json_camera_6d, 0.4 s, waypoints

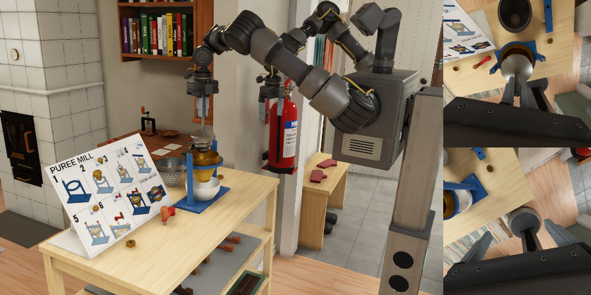R 201 -133 1559, -1 95 32, 69 -22 69, 110. L -70 -128 1428, -1 95 32, 83 -17 53, 12. Base. Camera 680, 1 -95 -32
{"right": {"position": [0.201, -0.133, 1.559], "rotation": [-0.724, -0.228, 0.651, 0.690, -0.219, 0.690], "gripper": 0.110}, "left": {"position": [-0.070, -0.128, 1.428], "rotation": [-0.559, -0.271, 0.784, 0.829, -0.171, 0.532], "gripper": 0.012}, "base": [0.000, 0.000, 0.000]}

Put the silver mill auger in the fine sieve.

{"right": {"position": [0.201, -0.133, 1.559], "rotation": [-0.731, -0.226, 0.644, 0.682, -0.221, 0.697], "gripper": 0.110}, "left": {"position": [-0.071, -0.068, 1.448], "rotation": [-0.559, -0.265, 0.785, 0.829, -0.168, 0.534], "gripper": 0.000}, "base": [0.000, 0.000, 0.000]}
